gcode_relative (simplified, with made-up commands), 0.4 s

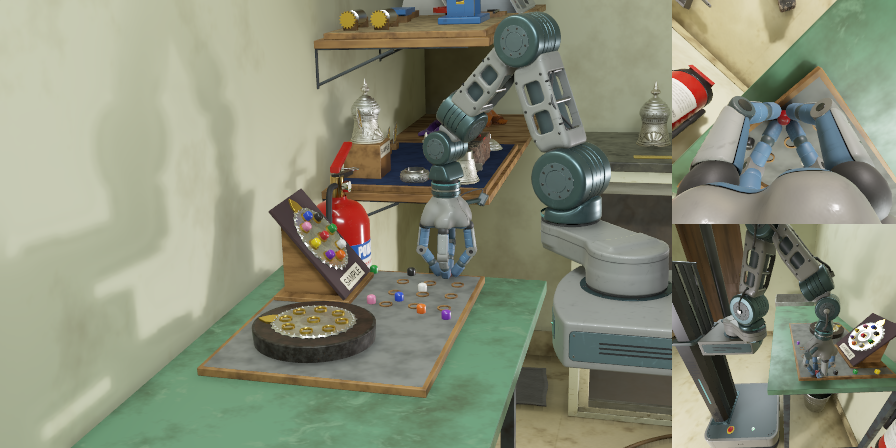R 430 -236 35, 0 0 -100, -7 100 0, 17, tips 0 -19 157, 17 0 158, 0 17 157, -17 0 158. Base. Camera 12 1668 688, 32 -91 -27, -95 -32 -5

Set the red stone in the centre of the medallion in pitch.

G91 G1 X22.2 Y53.3 Z20.8 A0.0 B0.0 C0.0 S0.0
M100 (thumb) 0.0 14.4 -8.5
M100 (index) -19.5 0.0 -13.5
M100 (middle) 0.0 -19.5 -12.8
M100 (ring) 22.2 0.0 -13.7
